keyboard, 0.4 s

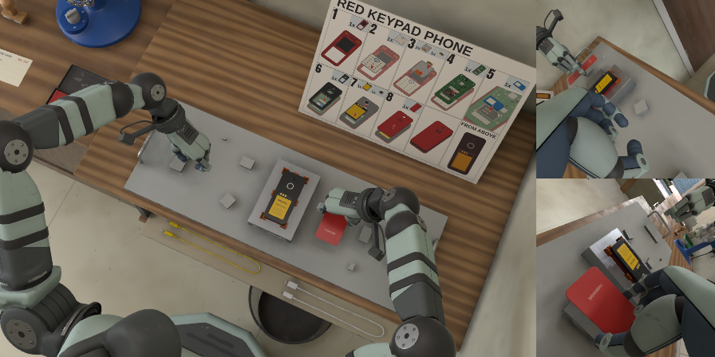R 132 1313 353, 0 100 0, -91 0 42, 31, tips 13 10 104, 13 71 105, 5 37 61, -8 34 54. L -167 1289 458, -8 99 -14, -87 0 49, 10, tips 14 -23 90, 15 -55 91, 6 -36 62, -8 -34 55. Base. Camera 2201, -1 95 31, 100 1 0

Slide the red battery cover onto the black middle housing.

R> a75 r7 w34 x1
